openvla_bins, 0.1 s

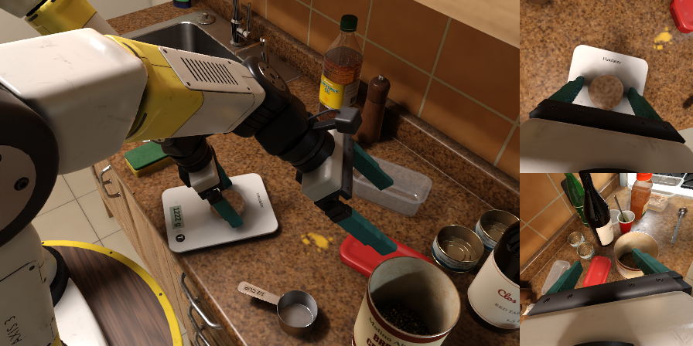R 177 56 642, 72 56 40, -16 71 -69, 110. L -62 58 923, 37 58 73, 24 69 -68, 97. Camera 734, 0 -70 -71

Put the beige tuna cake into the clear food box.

118 130 122 128 126 122 255 128 128 128 128 128 128 226
